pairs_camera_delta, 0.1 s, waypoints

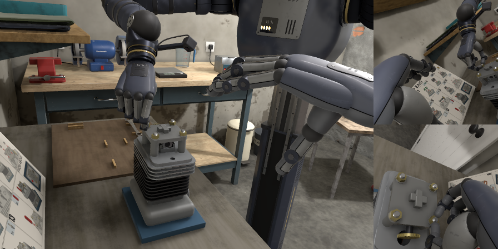R -89 8 596, -7 93 36, 4 36 -93, 2, tips 17 34 106, 18 58 108, 6 45 63, -10 43 56, -22 42 51. L 82 1 343, -57 53 63, 55 81 -18, 96, tips 15 12 123, 21 -106 124, 4 -107 125, -13 -107 121, -28 -103 103. Base. Camera 1286, 7 -93 -36

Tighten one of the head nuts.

R: position x=-2 y=+1 z=+1 rotation rx=+0.1 ry=+0.2 rz=+0.1 grip=+4 thumb thumb_x=+0 thumb_y=-3 thumb_z=+0 index index_x=+0 index_y=+3 index_z=+0 middle middle_x=+0 middle_y=+0 middle_z=+0 ring ring_x=+0 ring_y=+0 ring_z=+0 little little_x=+0 little_y=+0 little_z=+0 | L: position x=-1 y=+0 z=+0 rotation rx=+0.0 ry=+0.0 rz=-0.3 thumb thumb_x=+0 thumb_y=-1 thumb_z=+1 index index_x=+0 index_y=+0 index_z=+0 middle middle_x=+0 middle_y=+1 middle_z=+0 little little_x=+0 little_y=-2 little_z=+0 | base forward=+0 left=+0 turn_left=+0.0
